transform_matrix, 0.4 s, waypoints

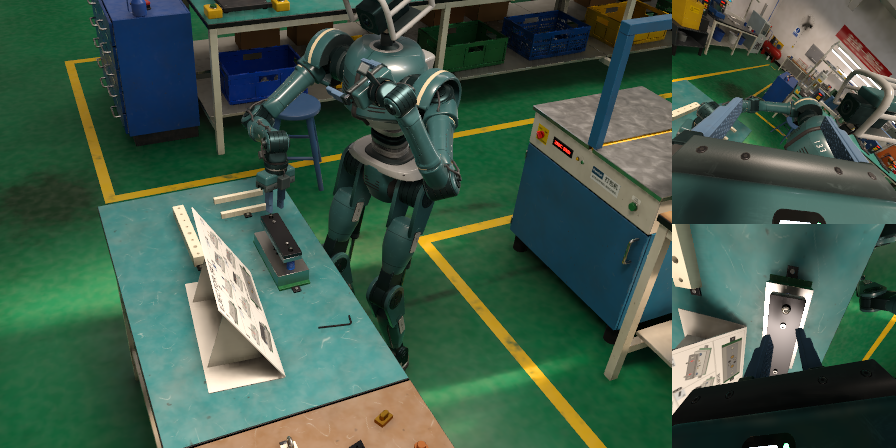R 473 -16 167, 8 3 -100, -100 2 -8, 33. L 375 162 608, -20 -97 -11, -90 14 41, 110. Base. Camera 1634 1284 1367, -60 -54 -59, -69 72 4
right matrix: -0.016 -0.997 0.077 0.473 -0.999 0.018 0.026 -0.016 -0.027 -0.077 -0.997 0.167; gripper: 0.033
left matrix: 0.388 -0.899 -0.202 0.375 -0.181 0.141 -0.973 0.162 0.904 0.414 -0.108 0.608; gripper: 0.110
base: 0.000 0.000 0.000

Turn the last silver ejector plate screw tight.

right matrix: 0.233 -0.949 0.211 0.463 -0.972 -0.219 0.087 -0.021 -0.037 -0.226 -0.973 0.206; gripper: 0.070
left matrix: 0.387 -0.900 -0.202 0.375 -0.181 0.141 -0.973 0.162 0.904 0.413 -0.108 0.608
